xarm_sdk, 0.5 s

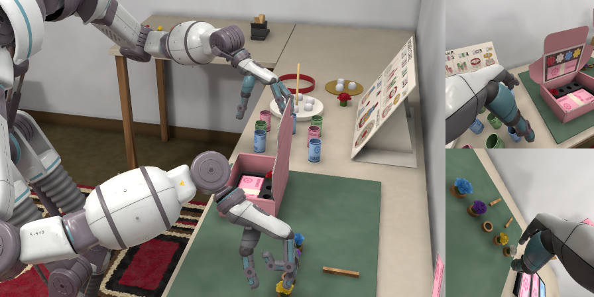R 733 -362 89, 14 -46 -88, 99 10 10, 28, tips 21 25 154, 22 91 155, 8 55 93. L 593 262 149, 11 -40 -91, -99 6 -15, 119, tips 21 14 152, 30 -130 154, 6 -130 154. Base. Camera 872 -1222 900, -23 84 -50, 97 25 -2
right.set_servo_cartesian([733.0, -361.9, 89.2, 173.5, 28.0, 92.8])
right.set_gripper_position(199)
right.move_thumb(20.9, 24.5, 153.6)
right.move_index(22.1, 90.9, 154.8)
right.move_middle(8.4, 54.7, 93.0)
left.set_servo_cartesian([593.0, 262.2, 148.7, -170.6, -23.0, -97.3])
left.set_gripper_position(850)
left.move_thumb(21.4, 13.5, 151.9)
left.move_index(29.9, -129.6, 153.6)
left.move_middle(5.8, -130.1, 154.5)
base.move(0.0, 0.0, 0.0)

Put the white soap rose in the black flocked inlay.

right.set_servo_cartesian([757.4, -376.7, 54.0, 174.4, 27.6, 93.1])
right.set_gripper_position(201)
right.move_thumb(21.1, 24.3, 153.6)
right.move_index(22.0, 91.0, 154.8)
right.move_middle(8.4, 54.4, 92.7)
left.set_servo_cartesian([593.2, 262.1, 148.5, -170.6, -23.0, -97.3])
left.move_thumb(21.3, 13.5, 151.9)
left.move_index(29.9, -129.5, 153.6)
base.move(0.2, 0.0, 0.0)
